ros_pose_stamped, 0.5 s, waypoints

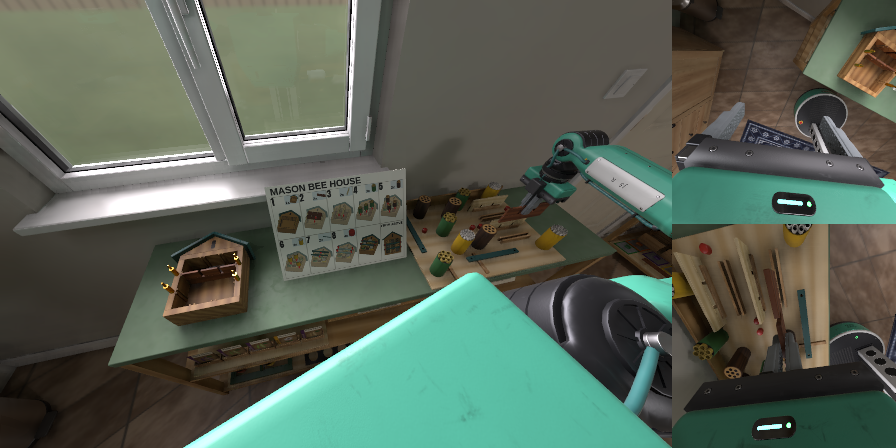R 281 -784 177, 0 -1 -100, -96 27 0, 5. L 491 505 444, 0 0 -100, 0 -100 0, 110. Base. Head -28 48. Camera 122 -38 657, 59 -32 -74, -48 -88 0
right_pose: {position: {x: 0.2806, y: -0.7837, z: 0.1769}, orientation: {x: 0.603, y: -0.798, z: 0.003, w: 0.002}}
right_gripper: {position: 0.0053}
left_pose: {position: {x: 0.4914, y: 0.5049, z: 0.4436}, orientation: {x: -1.000, y: 0.000, z: 0.001, w: 0.000}}
left_gripper: {position: 0.1100}
base: {forward: 0.0000, left: 0.0000, turn_left: 0.000}
head: {pan: -0.497, tilt: 0.835}

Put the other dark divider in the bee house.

right_pose: {position: {x: 0.3375, y: -0.5928, z: 0.1890}, orientation: {x: 0.602, y: -0.799, z: 0.004, w: 0.004}}
right_gripper: {position: 0.0003}
left_pose: {position: {x: 0.4913, y: 0.5053, z: 0.4430}, orientation: {x: -1.000, y: 0.000, z: 0.000, w: 0.000}}
base: {forward: 0.0000, left: 0.0002, turn_left: 0.000}
